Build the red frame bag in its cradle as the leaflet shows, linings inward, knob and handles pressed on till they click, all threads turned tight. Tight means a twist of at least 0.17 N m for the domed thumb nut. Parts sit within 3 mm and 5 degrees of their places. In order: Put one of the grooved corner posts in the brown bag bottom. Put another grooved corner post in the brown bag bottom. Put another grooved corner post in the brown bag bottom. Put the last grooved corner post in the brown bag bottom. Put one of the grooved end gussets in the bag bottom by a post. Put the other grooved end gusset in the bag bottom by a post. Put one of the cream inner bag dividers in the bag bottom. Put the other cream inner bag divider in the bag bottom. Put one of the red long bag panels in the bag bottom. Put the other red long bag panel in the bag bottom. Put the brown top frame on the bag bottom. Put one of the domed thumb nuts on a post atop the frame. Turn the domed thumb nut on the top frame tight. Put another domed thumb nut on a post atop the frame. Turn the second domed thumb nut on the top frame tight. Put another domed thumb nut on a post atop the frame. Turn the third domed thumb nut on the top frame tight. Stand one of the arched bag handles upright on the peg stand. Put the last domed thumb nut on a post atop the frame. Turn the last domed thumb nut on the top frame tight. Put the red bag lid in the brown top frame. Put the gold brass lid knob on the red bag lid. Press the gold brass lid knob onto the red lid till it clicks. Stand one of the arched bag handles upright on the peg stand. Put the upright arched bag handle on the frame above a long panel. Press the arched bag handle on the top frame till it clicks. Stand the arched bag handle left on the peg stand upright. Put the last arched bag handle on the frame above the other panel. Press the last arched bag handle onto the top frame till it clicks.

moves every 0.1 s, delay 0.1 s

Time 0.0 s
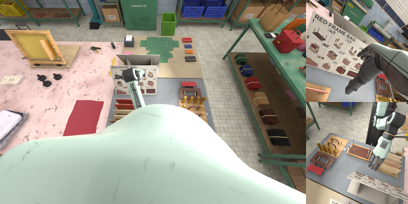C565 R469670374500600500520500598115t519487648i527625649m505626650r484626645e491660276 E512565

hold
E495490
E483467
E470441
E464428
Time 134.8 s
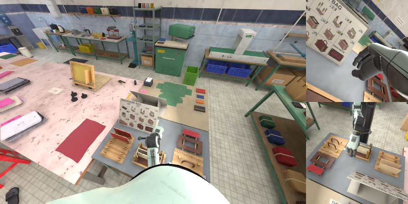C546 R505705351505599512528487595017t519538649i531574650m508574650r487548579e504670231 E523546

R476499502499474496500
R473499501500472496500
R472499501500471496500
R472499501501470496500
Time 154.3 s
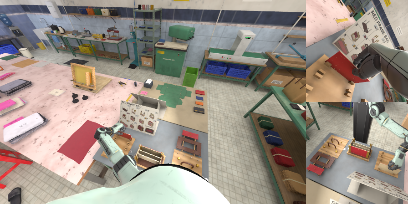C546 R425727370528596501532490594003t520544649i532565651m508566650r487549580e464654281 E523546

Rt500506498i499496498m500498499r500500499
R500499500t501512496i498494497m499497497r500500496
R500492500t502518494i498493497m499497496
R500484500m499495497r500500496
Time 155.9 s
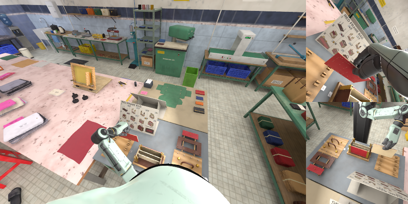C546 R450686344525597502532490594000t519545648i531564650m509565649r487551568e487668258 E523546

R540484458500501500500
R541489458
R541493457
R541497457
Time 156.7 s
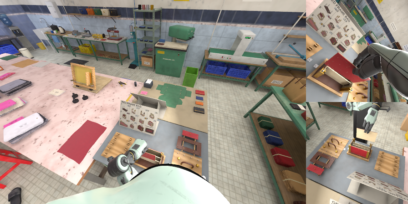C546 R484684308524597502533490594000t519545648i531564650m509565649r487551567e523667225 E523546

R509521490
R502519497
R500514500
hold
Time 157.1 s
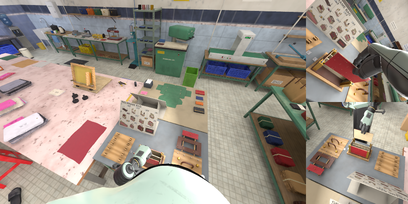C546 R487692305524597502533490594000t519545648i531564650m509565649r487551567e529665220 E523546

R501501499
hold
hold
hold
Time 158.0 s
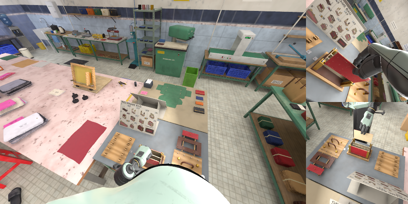C546 R487692305524597502533490594000t519545648i531564650m509565649r487551567e529665220 E523546

R500501501500502501500
R500501500500502501500
R500501500501502502500
hold
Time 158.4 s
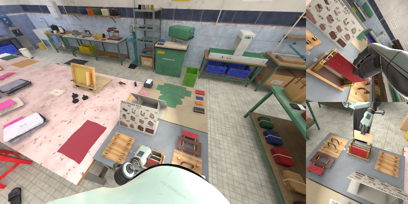C546 R487692305522597502536490593000t519545648i531564650m509565649r487551567e529665220 E523546

R500501501500501501500
R500501501500502501500
hold
hold
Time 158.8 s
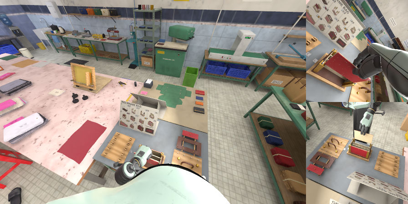C546 R487693305521598502539490592000t519545648i531564650m509565649r487551567e528665220 E523546

hold
R500501499
R500504499
R500505499
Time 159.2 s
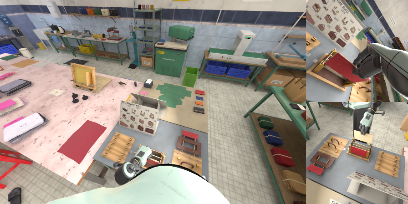C546 R487694305521598502539490592000t519545648i531564650m509565649r487551567e529665220 E523546

R501504500
R502504500
R502505499
R500505499m499495498r500501500
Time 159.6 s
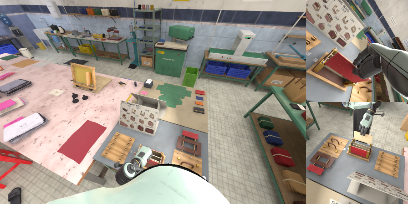C546 R487696305521598502539490592000t519545648i531564650m509565649r487551567e530664219 E523546

R499505500500500499500
R499503501
hold
hold
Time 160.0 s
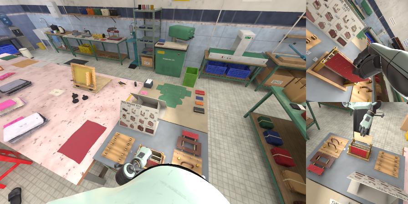C546 R487697305522598502539490592000t519545648i531564650m508565650r487552567e530664219 E523546

hold
R499509500499500499500
R497519501499500498500
R497526501
R498530500
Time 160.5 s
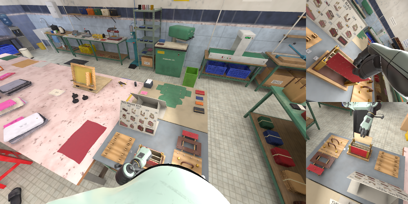C546 R486703305523597501538490592000t519545648i531564650m508565650r487552567e529664220 E523546

R500532500500500500500
R500531500
R500525500
R500519500
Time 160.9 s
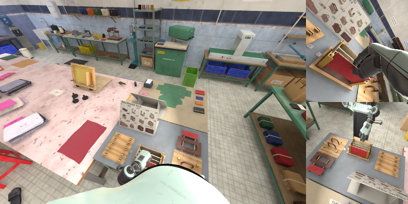C546 R486717305524597501538490592000t519545648i531564650m508565650r487552567e530664219 E523546

R500513500
R500509500
hold
hold
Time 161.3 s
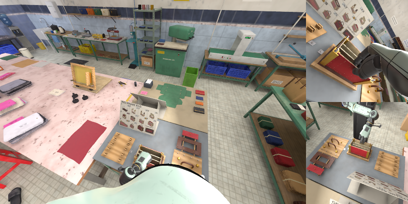C546 R486722305524597501538490592000t519545648i531564650m508565649r487552567e530664219 E523546

hold
R500501500t502512496i499494498m500496498
Rt501504499i500498499m500499499
Rt500499500i500501500m500501500
hold
R500500500t500499500i499501500m500501500
R500499500t500499500i500501500m500501500
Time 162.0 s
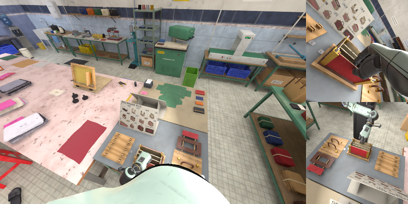C546 R486722305524597501538490592004t519544649i531565650m508567650r487552567e530664219 E523546

Rt500497500i500503500m500503500
Rt500495500i500506500m500505500r500499503
Ri500506500m500504500r500499506
Rt501499500r500499506
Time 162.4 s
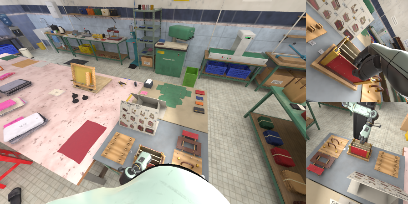C546 R486722305524597501538490592012t519539649i531570650m508571650r487551570e530664219 E523546

R500498500m500501500r500499507
R500490500t501497500i500504499m500504500r500499506
R500480500t500493500i500507499m500508500r500498505
R500473501t500490500i500510500m500510500
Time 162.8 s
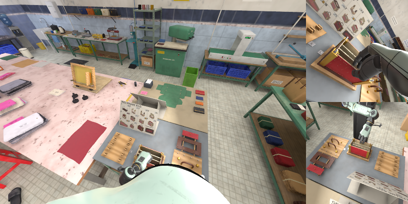C546 R486718305523597501538490592019t520537649i531575649m508575650r487549578e530664219 E523546

R501471504t500489500i500512500m500511500
R503475517499499501500t500489500i500512500m500511500r500500501
R506481531t500489500i500511500m500511500
R508488539499500502500
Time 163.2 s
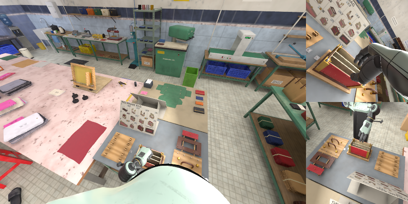C546 R487707313522598500538491592046t519524649i531589650m508589650r487549580e524666219 E523546

R509497544500500502500
R511504546500499502500
R516509546500499503500
R522512545501500503500
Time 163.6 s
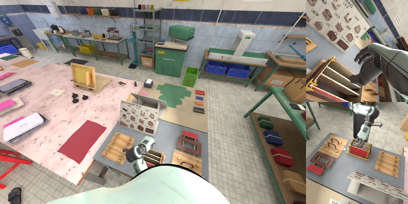C546 R493707332518598498537495593054t519520649i531593650m508593650r487549580e511669226 E523546

R530517538501500503500
R537521529500499503500
R543523521500499502500
R547524515501500502500
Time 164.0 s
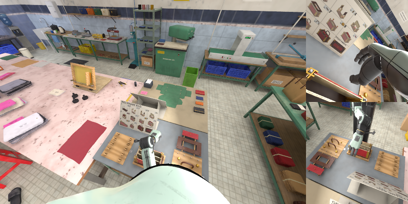C546 R509716346513599497536498593054t519520649i531593650m508593650r487549580e505670233 E523546

R549526510501500502500
R551527509501500502500
R552526507501500502500
R553524503500500502500
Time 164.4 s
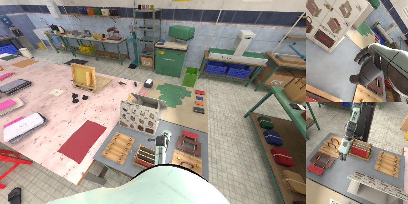C546 R531727350509600497536500593054t519520649i531593650m508593650r487549580e502670237 E523546

R554521498500499502500
R555517493500500503500
R555513488499500503500
R554510484499500503500
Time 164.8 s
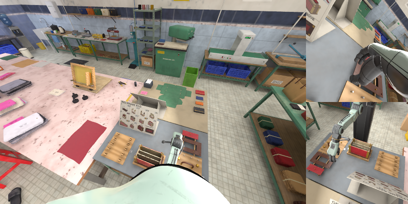C546 R555735347504600496535503594054t519520649i531593650m508593650r487549580e505670244 E523546

R554509482499500503500
R553508481499500502500
R546508483499500502500
R534510487
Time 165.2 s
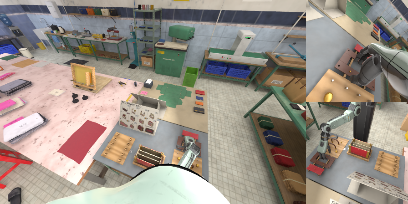C546 R577738339498600495534505594054t519520649i531593650m508593650r487549580e512670251 E523546

R521511492499500500500
R508512496
R501509499
R499505500
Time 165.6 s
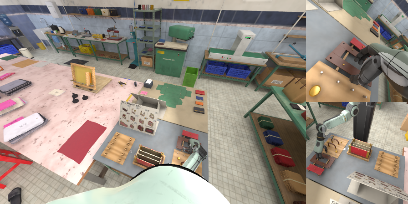C546 R582743336498600494534506594054t519520649i531593650m508593650r487549580e515669253 E523546

hold
hold
hold
hold
hold
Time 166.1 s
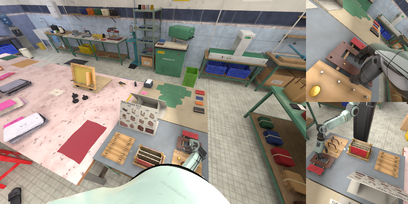C546 R582744337498600494534506594054t519520649i531593650m508593650r487549580e515669253 E523546

hold
R500507500t500504500i500497500m500497500
R500514501500500501500t500506500i500495500m500495500
R500515501
R500511500t500504500i500495500m500496500
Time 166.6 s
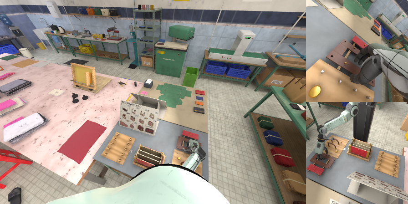C546 R582748337497600494534507594045t519524649i531588650m508589650r487549580e516669254 E523546

R500506500t500504500i500495500m500496500
Rm500496500
Rt500504500i500495500m500496500
Rt500504500i500495500m500496500
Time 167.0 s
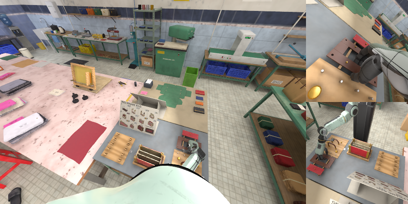C546 R582750337497600494534506594037t520528649i531583650m508584650r487549580e517669254 E523546

Rt500504500m500496500
Rt500499500i500501500m500495500
Rt500506499i499497499m500498499r500500499
Rt501516496i499492498m499495498r500500497
Rt502526493i499488497m499491496r500500496
Rt502526492i499488497m499490496
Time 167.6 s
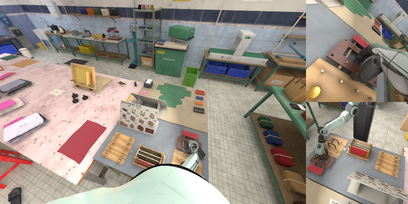C546 R582750337497600494534506594033t519530649i531581650m508582649r487549578e516669254 E523546

R501499500i498487497m500489496r500500497
R500493500r500500497
R499486501r500500497
R491478502t502524493i499486496m499488496r500500497
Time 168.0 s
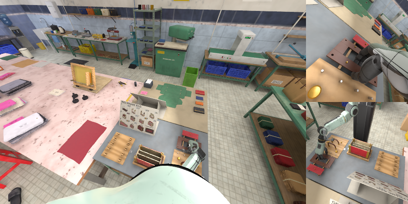C546 R582748337497600494534506594031t519532648i530582650m508582649r487549574e516669253 E523546

R481471504r500501497
R466469506
R454469509501500500500r500501497
R448472510
